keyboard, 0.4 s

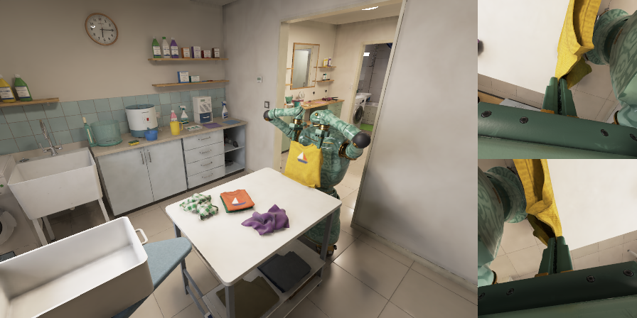R 408 530 1591, -14 98 -11, -78 -18 -60, 2. L 543 531 1419, -15 98 -11, 77 18 61, 2. Base. Camera 1637, -1 40 92, 100 2 0

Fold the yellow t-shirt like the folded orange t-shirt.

R> a18 f51 s14 i1 l1 L> a18 f50 s14 i1 l1
